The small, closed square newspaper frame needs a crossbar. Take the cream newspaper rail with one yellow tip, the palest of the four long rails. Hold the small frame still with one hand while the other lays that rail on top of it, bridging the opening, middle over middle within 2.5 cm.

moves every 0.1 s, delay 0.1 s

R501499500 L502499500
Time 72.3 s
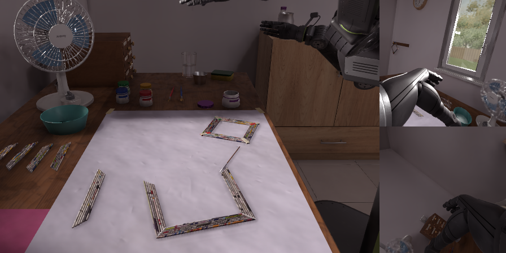C525 R577547589404487477477499597081t513490603i518589604m503590605r489590602l476588586e683598589 L502514483423547542560530574081t513510603i518411604m503411605r489410602l476412586e580490414

R501502500 L502501500
R501508500e500508500 L502507500e500508500
R502517499e500517500 L501516499e500517500
R502525499e501525499 L501525499e500525500
R501531500e503529496 L501531500e498528500
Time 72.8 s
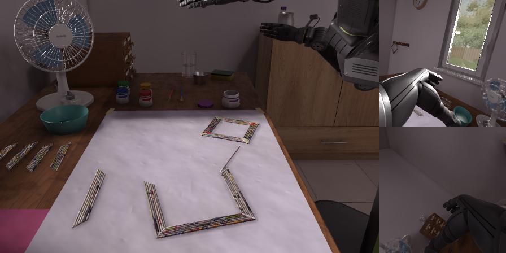C525 R577551589404487477477499597081t513490603i518589604m503590605r489590602l476588586e684603589 L502517483423548542560530574081t513510603i518411604m503411605r489410602l476412586e579495414

R501529500e502528497 L502529500e498528500
R501527500e501527498 L502528500e499527500
R502525500e500526500 L502525500e500526500
R502525500e500526500 L501525500e500526500
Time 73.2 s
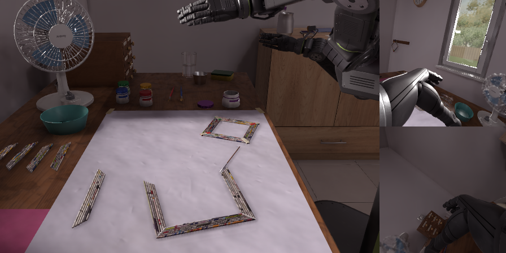C525 R577562590404487477477499597081t513490603i518589604m503590605r489590602l476588586e684613588 L502528483423547542560530574081t513510603i518411604m503411605r489410602l476412586e579504414

R501525500e500526500 L501524500e500526500
R501524499e499525501 L501523499e501525500
R501519499e496523504 L502519499e503524500
Re496515505 Le503516500
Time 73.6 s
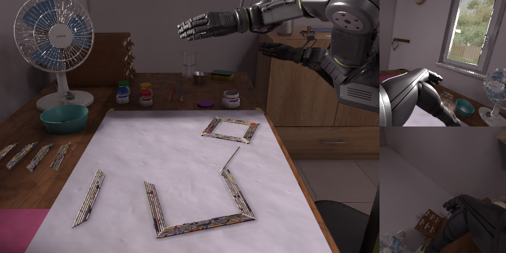C525 R577571589404487477477499597081t513490603i518589604m503590605r489590602l476588586e684622588 L502537483423548542560530574081t513510603i518411604m503411605r489410602l476412586e579513414

hold
L501499500
hold
R501501500 L501500500
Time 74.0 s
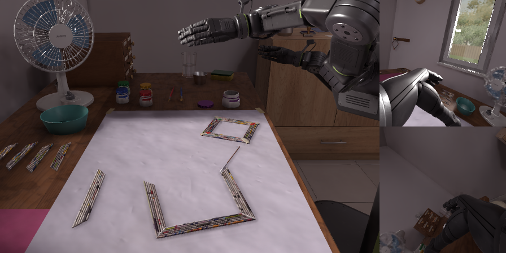C525 R577572589404487477477499597081t513490603i518589604m503590605r489590602l476588586e683623589 L502538483423548542560530574081t513510603i518411604m503411605r489410602l476412586e580515414

hold
hold
Li499500500m500504500r500501500
Li498500500m500524497r500515501l500505502
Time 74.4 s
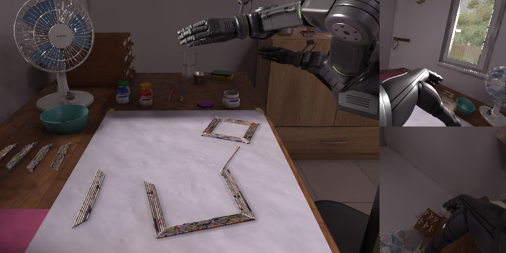C525 R577572589404487477477499597081t513490603i518589604m503590605r489590602l476588586e683623589 L502539483423548542560530574081t513510603i518411604m503411605r489410602l476412586e579515414

Li496500500m501545480r500540492l502528506
Li496500500m501545466r502553468l506550491
Lm501527462r502538454l506548467
Lm501509476l502526462
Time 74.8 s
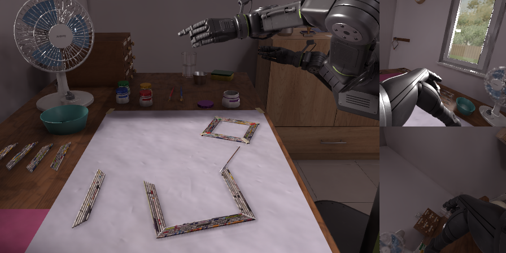C525 R577572589404487477477499597081t513490603i518589604m503590605r489590602l476588586e683623589 L502539483423548542560530574061t513510603i513412604m504462573r491465573l481463578e579515414

Lr501501483l501505475
Ll500498490
L501500499t500498501i500502501m500500499r500500498l501499496
R500500494502498499500 L497502494498502500500t500493501i500507499r500500499
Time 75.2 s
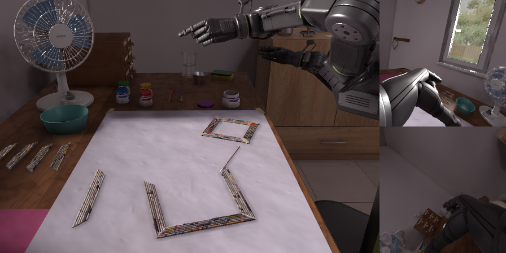C525 R577572589404487477477499597081t513490603i518589604m503590605r489590602l476588586e683623589 L502539483423548542560530574060t513510603i513413604m505463563r492466556l482467551e579515414

R498501487504496497500 L491506487496505499500t500490499i500512494
R495503476507492494500 L482512476493509497500t500488494i500512489e516517482
R492504467509489492500 L474518467490512496500i500511488e518524478
R491505460511486490500 L468524461487514495500i500508492e516526479
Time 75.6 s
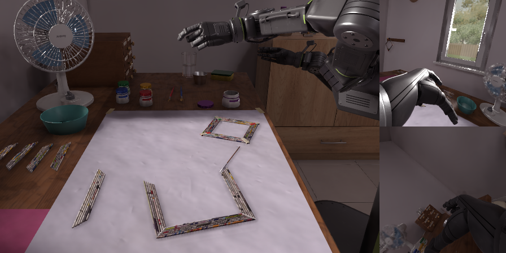C525 R575574582405494469469494595081t513490603i518589604m503590605r489590602l476588586e682622591 L497542476428553546567533566034t516493603i513429595m505463563r492466555l482467550e584520409

R491505457512485489500 L466527457485515495500i500503496e513523484
R491506456512484489500 L465528456484514495500t499504490i500502499e508517489
R491506455512484489500 L465528456483513494500t499500488e502509495
R491506455512484489500 L464529456482512494500t500494492i500501500
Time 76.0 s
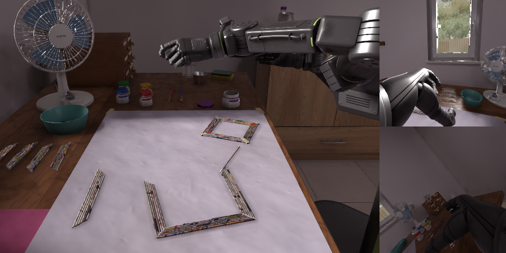C525 R572576566413512453452486586081t513490603i518589604m503590605r489590602l476588586e676617597 L485553461440566546579539547033t513494596i513433591m505463563r492466555l482467550e587527404

R491506454513484489500 L464530457482512493500t500496500i501505499m500500499r500500499l500500499
R491506455513484489500e466480513 L465530458481510492500t500502500i500501500m500501500r499500500
R490507455513484488500 L466530459481509491500t500498497i500499500r500500501
R490507456512484488500 L466531460481507491500t500495497i500503499m500500499r500500499
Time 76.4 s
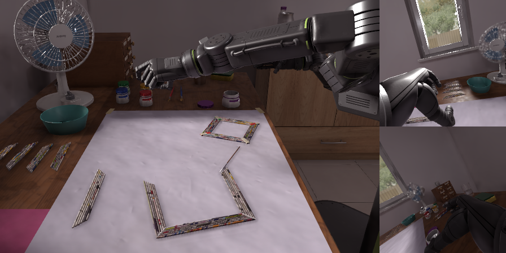C525 R569579550425530441435482573081t513490603i518589604m503590605r489590602l476588586e664611601 L473564446454580537588539527029t513491593i513435591m505464562r491466555l482467550e581518411

R490507456512484488500 L467531462481506490500t500500498i500499500m500499500r501500500
R489508456512484489500 L468532464481505490500t500499499r500500501
R489509457513484489500e457476499 L470532466480504489500m500500501r500500501l500500501e444491558
R488510458513483489500 L471533468481503488500e443506554
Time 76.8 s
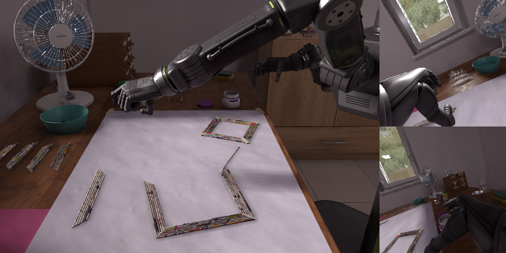C525 R565583535442549434420482557081t513490603i518589604m503590605r489590602l476588586e650605601 L462576433467592521594531512027t513488591i513435591m505463562r492466556l482467550e564509430

R487510459513484489500 L472534470481502487500
R486511461512484489500e458464496 L473535471482502487500
R486512462512484489500e459460495 L474536473482501486500
R485513464512484488500e460460491 L476536475483501486500
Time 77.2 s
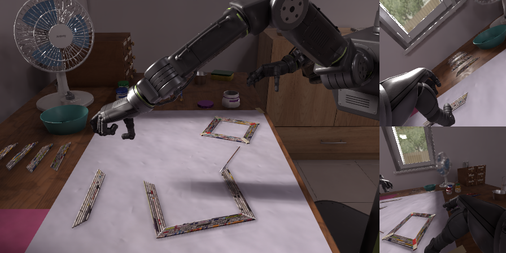C525 R561588521463565434409486538081t513490603i518589604m503590605r489590602l476588586e635594600 L452588421483599501598517504026t513488591i513434591m505463563r492466556l482467550e545518446

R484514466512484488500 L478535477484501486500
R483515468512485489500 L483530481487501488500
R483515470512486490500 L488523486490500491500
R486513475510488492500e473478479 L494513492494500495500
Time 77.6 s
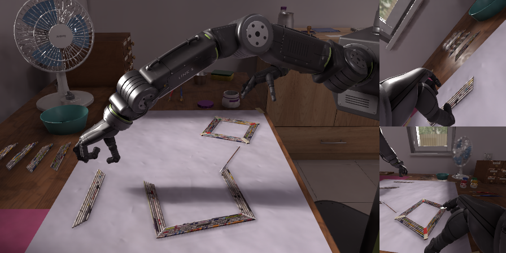C525 R555594509484578440402495519081t513490603i518589604m503590605r489590602l476588586e623584594 L446599414499599485600502501026t513488591i513434591m505463563r492466556l482467550e533537452

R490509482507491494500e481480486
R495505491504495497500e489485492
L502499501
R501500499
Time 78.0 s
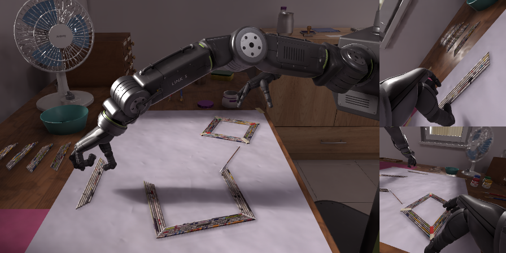C525 R553597505494583445401500511081t513490603i518589604m503590605r489590602l476588586e618578590 L445601413500598482600500501026t513488591i513434591m505463563r492466556l482467550e532540452

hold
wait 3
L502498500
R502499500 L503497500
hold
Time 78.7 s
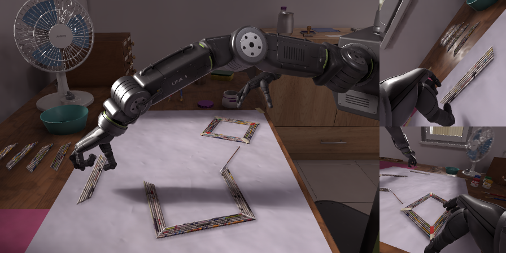C525 R553597505493583445401499511081t513490603i518589604m503590605r489590602l476588586e618578590 L445601413500598483600500501026t513488591i513434591m505463563r492466556l482467550e532540452

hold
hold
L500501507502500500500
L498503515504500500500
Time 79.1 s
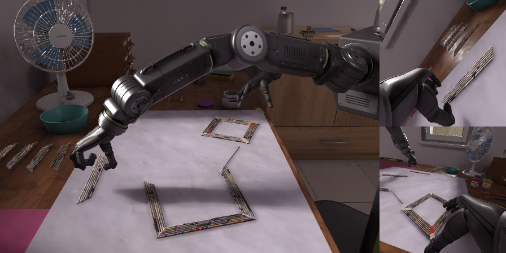C525 R553597505493583444401499511081t513490603i518589604m503590605r489590602l476588586e618578590 L445601413500598483600500501026t513488591i513434591m505463563r492466556l482467550e533539452

L494508527506500500500
L492513535507500500500
L493521532
L496525523
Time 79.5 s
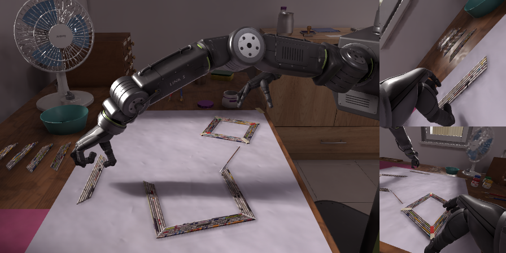C525 R553597505493583445401499511081t513490603i518589604m503590605r489590602l476588586e618578590 L442604423501599489600500501026t513488591i513434591m505463563r492466556l482467550e531542456

L498524512502500501500
L500519505
L502515501
L502511500
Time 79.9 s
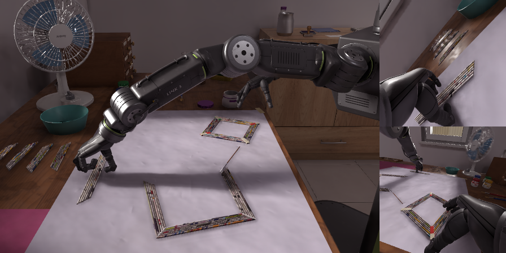C525 R553597505493583445401499511081t513490603i518589604m503590605r489590602l476588586e618578590 L441613427500600491600500501026t513488591i513434591m505463563r492466556l482467550e530547456

L502507500
hold
Li500500501
hold
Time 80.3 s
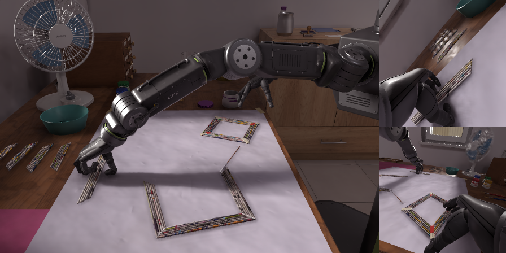C525 R553597505493583444401499511081t513490603i518589604m503590605r489590602l476588586e618578590 L441614427499600492600501501026t513487590i513434590m505463563r492466556l482467550e530548455

Li500500502
Lt501498500i500502501
L501503500t501496500i500504501
L501500500
Li500504501
Li501504501
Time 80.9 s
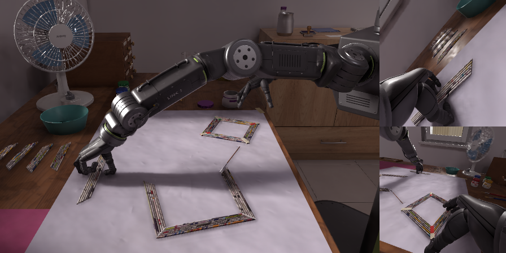C525 R553597505493583445401499511081t513490603i518589604m503590605r489590602l476588586e618578590 L441614427499600492600501501022t513484590i513436590m505463563r492466556l482467550e530547455

Li500504501
Lt500504500i501504501
Li501504501
L503500499i501504501
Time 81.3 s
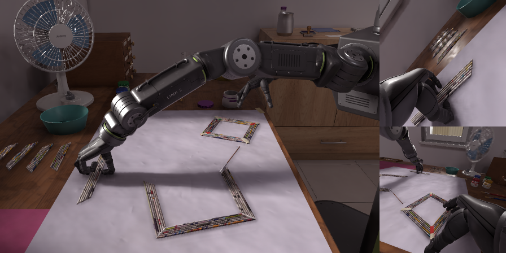C525 R553597505493583444401499511081t513490603i518589604m503590605r489590602l476588586e618578590 L441614427499600492600501501021t514485590i514440591m505463563r492466556l482467550e530547455

Li500504501
Li500504501
Lt500501500i500504500
Li500504500
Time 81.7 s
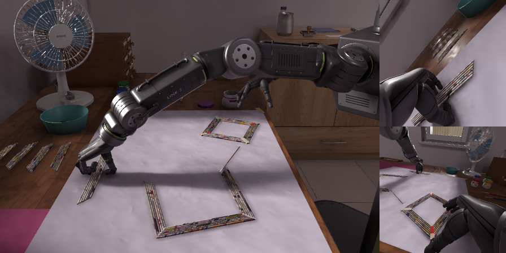C525 R553597505493583444401499511081t513490603i518589604m503590605r489590602l476588586e618578590 L441614427499600492600501501021t514487590i515444591m505463563r492466556l482467550e530547455

Li500504500
Li500504501
Li500504501
Li500504501
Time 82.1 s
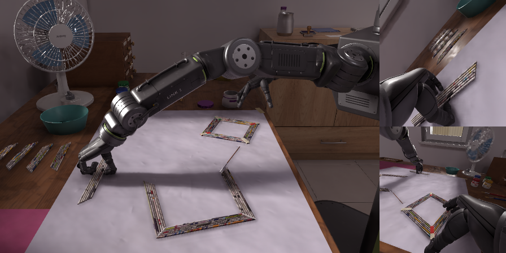C525 R553597505493583444401499511081t513490603i518589604m503590605r489590602l476588586e618578590 L441614427500600492600500501019t514487590i515448591m505463563r492466556l482467550e530547455

Li500504501
Lt499501500i500504500
Li500504500
Li500500501
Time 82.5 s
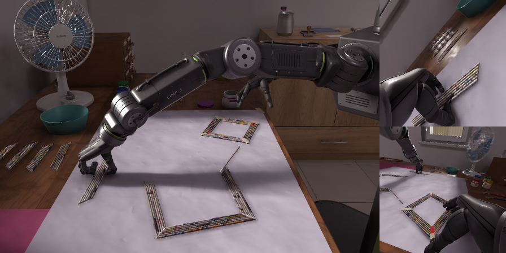C525 R553597505493583444401499511081t513490603i518589604m503590605r489590602l476588586e618578590 L441614427500600492600500501018t513488590i515452591m505463563r492466556l482467550e530547455

L502499500t500496500i500502499m500500499r500500499l500500499
Lm500500497r500500498l500500498
Lt501496500i501503499r500500497
Li501504498m500500497l500500498
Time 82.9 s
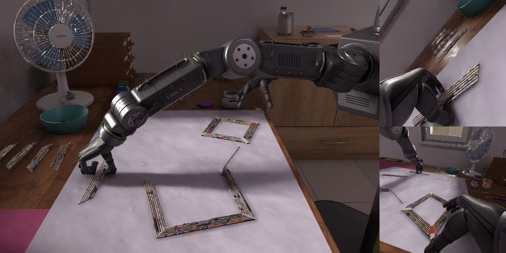C525 R553597505493583444401499511081t513490603i518589604m503590605r489590602l476588586e618578590 L441613427500600492600500501016t513486591i515452592m505463560r492466554l482467549e530547455

Lm500500498r500500498l500500498
Lt500498499m500500498r500499498
hold
L502496500
L502493500
L502489500t500497499i501506497m500500499r500500499l500499499
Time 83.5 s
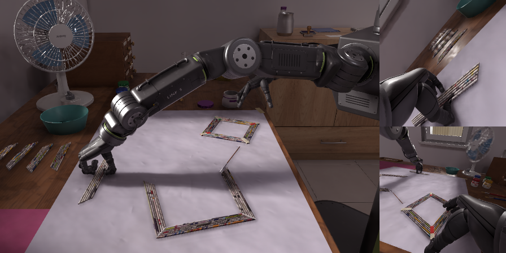C525 R553597505493583444401499511081t513490603i518589604m503590605r489590602l476588586e618578590 L441613427500600492600500501016t514486591i516452592m505463558r492465551l482467547e530546455

L502486500t500495499i501508497m500500498r500500498
L502481500t500494498i501509496l501499498
L502477500t500493497i501510495m500499498r500499498
L502475500e503489498
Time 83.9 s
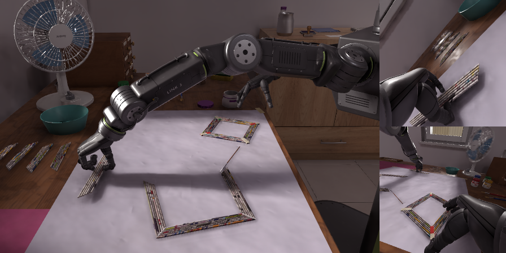C525 R553597505493583444401499511081t513490603i518589604m503590605r489590602l476588586e618578590 L441608427500600492600500501015t514485592i515451593m505463556r492465550l482466545e531543456

L502476501t500493496m500499498r499499498l500500498
L502483501
L502491500
hold
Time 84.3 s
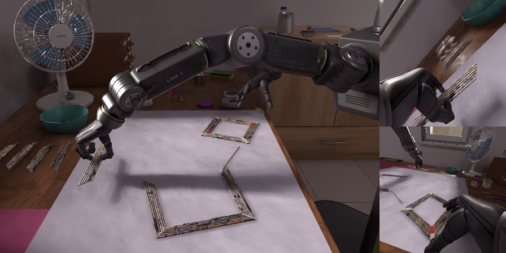C525 R553597505493583444401499511081t513490603i518589604m503590605r489590602l476588586e618578590 L441601427500600492600500501015t515483592i515450593m505462554r491464548l482466543e532539456

Lt499494496i503512493m500500499l500499500
hold
R500499500 L502498501500501500500
R492500499e495491497 L504497504500504500500
